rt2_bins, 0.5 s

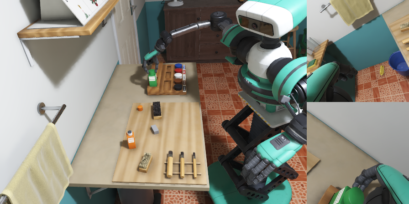R 440 -501 148, -1 7 -100, 94 -35 -3, 31, tips 15 23 124, 24 69 125, 7 69 125, -10 42 56, -22 42 51. L 334 419 263, 0 -1 -100, -100 2 0, 96, tips 15 12 123, 21 -106 124, 4 -106 126, -12 -107 122, -28 -104 102. Base. Camera 718 800 857, -17 -80 -58, -96 26 -8

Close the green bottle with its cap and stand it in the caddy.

0 125 134 121 122 125 128 212 128 128 128 128 128 128 128 128 128 128 128 128 128 128 128 128 128 128 128 128 128 0 128 128 128 128 128 128 128 128 128 128 128 128 128 128 128 128 128 128
